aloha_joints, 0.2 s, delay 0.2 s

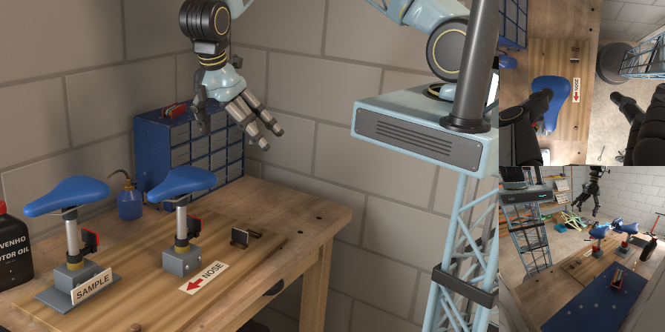R joints 0 61 75 118 -68 82 -87, 424 372 406, 8 -29 -95, -96 -27 0, 105, tips 0 -65 176, 30 125 157, 0 64 179, -30 125 157. Torso joints 862. Camera -490 1113 801, 69 -62 -38, -66 -75 3
[0.004, 1.063, 1.306, 2.062, -1.189, 1.429, -1.510, 0.69, 0.000, -0.065, 0.176, 0.030, 0.125, 0.157, 0.000, 0.064, 0.179, -0.030, 0.125, 0.157, 0.862]

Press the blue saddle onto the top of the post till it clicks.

[0.003, 1.064, 1.305, 2.060, -1.188, 1.430, -1.511, 0.79, 0.000, -0.072, 0.176, 0.030, 0.125, 0.157, 0.000, 0.070, 0.178, -0.030, 0.125, 0.157, 0.862]
